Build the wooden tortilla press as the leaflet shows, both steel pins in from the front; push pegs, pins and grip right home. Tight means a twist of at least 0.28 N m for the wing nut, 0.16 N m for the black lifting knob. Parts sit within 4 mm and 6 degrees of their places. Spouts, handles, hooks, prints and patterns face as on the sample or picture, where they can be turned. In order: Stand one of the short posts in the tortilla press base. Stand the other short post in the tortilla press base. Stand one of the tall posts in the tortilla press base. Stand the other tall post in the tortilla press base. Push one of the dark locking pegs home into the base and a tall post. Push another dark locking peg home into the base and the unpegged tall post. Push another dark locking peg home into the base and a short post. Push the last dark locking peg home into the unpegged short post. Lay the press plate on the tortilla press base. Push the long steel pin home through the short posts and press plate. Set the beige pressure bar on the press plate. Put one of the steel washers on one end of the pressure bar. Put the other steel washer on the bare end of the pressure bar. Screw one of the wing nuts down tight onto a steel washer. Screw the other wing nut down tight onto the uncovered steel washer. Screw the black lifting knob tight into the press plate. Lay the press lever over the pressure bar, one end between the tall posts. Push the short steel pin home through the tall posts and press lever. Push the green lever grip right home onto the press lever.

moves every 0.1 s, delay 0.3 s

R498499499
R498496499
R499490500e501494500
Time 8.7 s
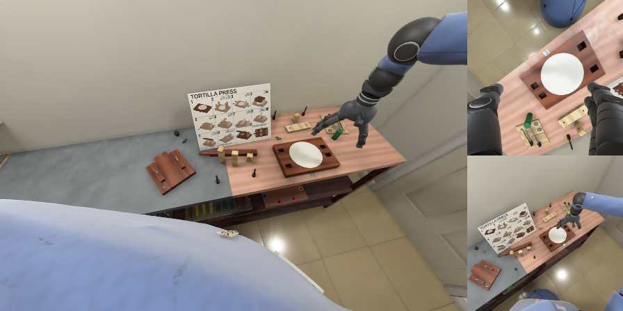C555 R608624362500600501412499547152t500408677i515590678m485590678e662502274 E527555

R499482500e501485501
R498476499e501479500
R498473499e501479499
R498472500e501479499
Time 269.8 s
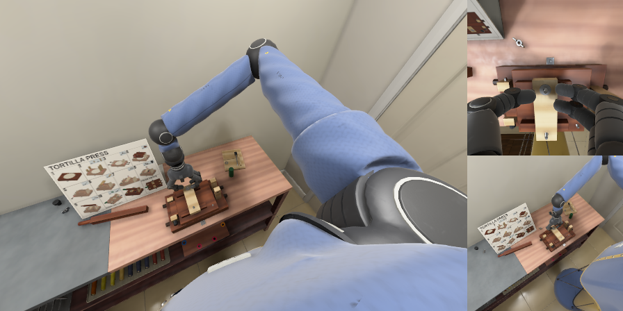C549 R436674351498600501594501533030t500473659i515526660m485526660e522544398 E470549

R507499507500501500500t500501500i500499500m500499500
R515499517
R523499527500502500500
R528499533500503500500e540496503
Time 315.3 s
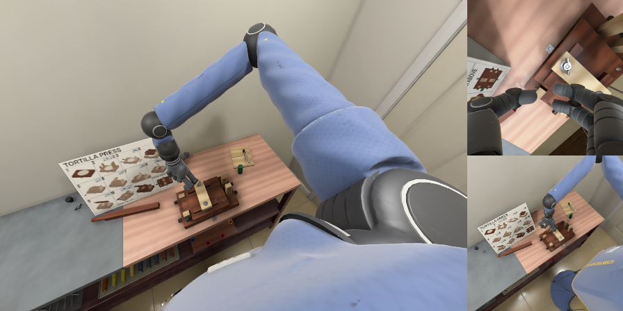C549 R434667351500600499587499450025t500475658i515523660m485523660e521535398 E470549

B513565499
B514566499
B514568499
B513566499
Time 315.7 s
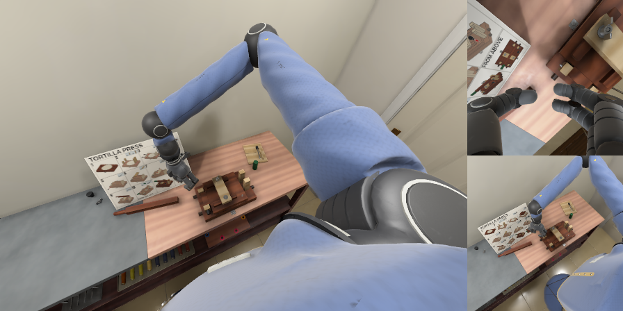C549 R435667351500600499587499450025t500475658i515523660m485523660e522535398 E470549

B513565499
B513563499
B511558499
B510554500
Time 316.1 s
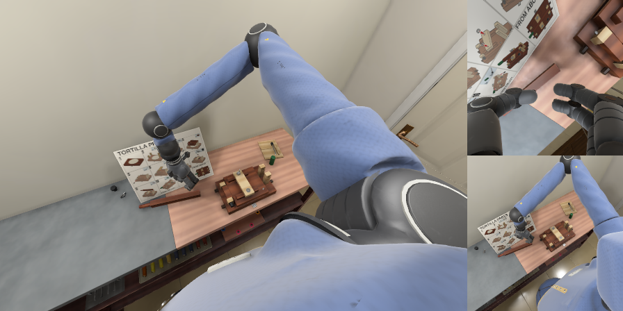C549 R435667351500600499587499450025t500475658i515523660m485523660e524535399 E470549

B510548500
B509542499
B507534499
B505527500
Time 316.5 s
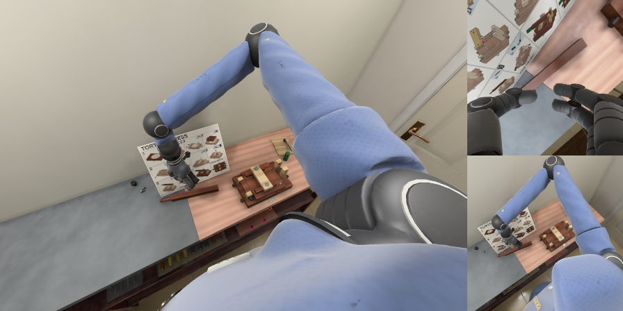C549 R436667351500600499587499450025t500475658i515523660m485523660e524535399 E470549

B504519500
B502510500
hold
hold
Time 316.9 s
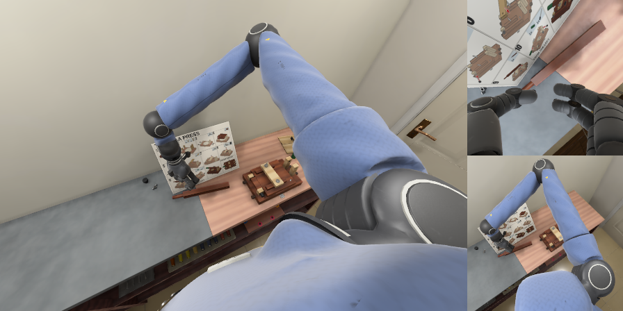C549 R436667351501600499586499450025t500475658i515523660m485523660e523535398 E470549

hold
hold
hold
hold
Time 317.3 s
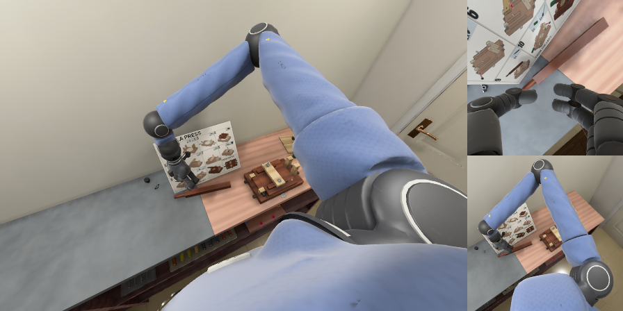C549 R436667351500600499587499450025t500475658i515523660m485523660e520535397 E470549

hold
hold
R488499501500499500500
R474499503500498500500
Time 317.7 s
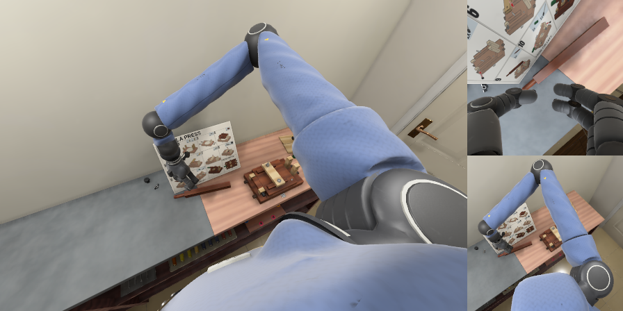C549 R435667351500600499587499450025t500475658i515523660m485523660e520535397 E470549

R460499506500497500500
R451499507501496500500
R447499508501495500500e460501489
R447500508501495501500e460501487
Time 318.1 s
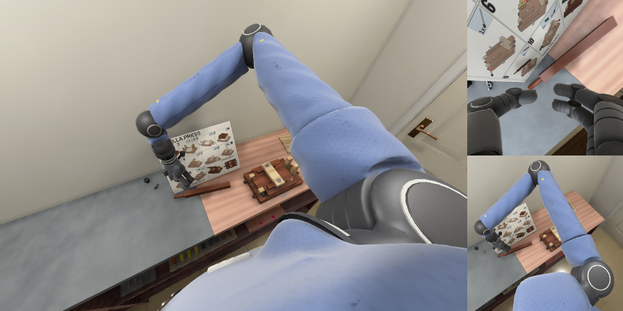C549 R427667352500600499588499452025t500475658i515523660m485523660e515535397 E470549

R448504508501496501500e462506487
R452511507500496501500e461512485
R456521507500496501500
R460532507501497501500
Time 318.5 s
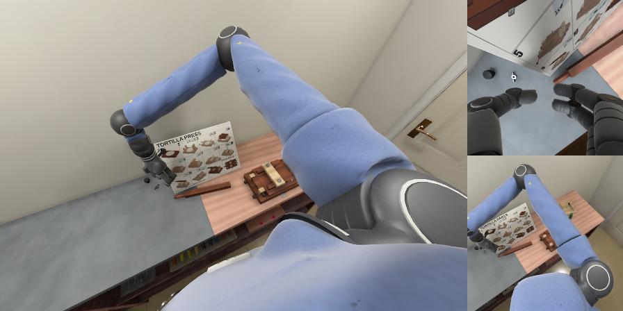C549 R405668357501600500591499458025t500475658i515523660m485523660e498535392 E470549

R465539506501497501500
R472542505
R482539507501498502500
R491533509
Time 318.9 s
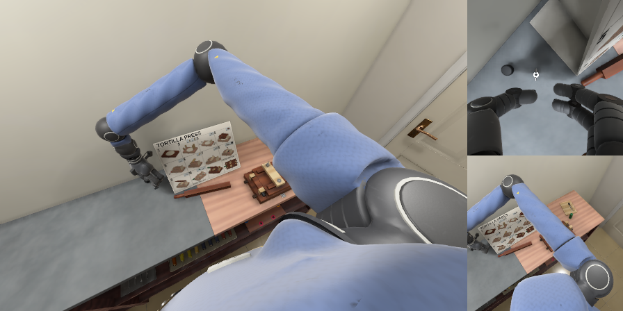C549 R386679361501600499593498463025t500475658i515523660m485523660e481543385 E470549

R503522510501499501500
R510512507
R508503504
R503501500
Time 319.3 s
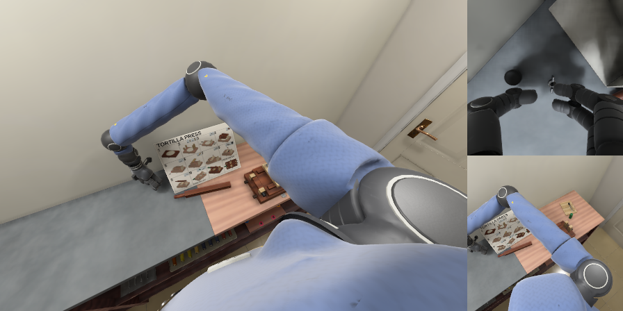C549 R379696365501600499594499466025t500475658i515523660m485523660e473555380 E470549

hold
hold
hold
hold
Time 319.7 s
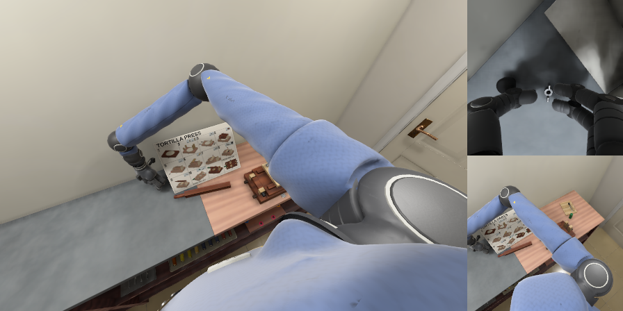C549 R381698367500600500594500466025t500475658i515523660m485523660e474557381 E470549

hold
hold
R500499499
hold
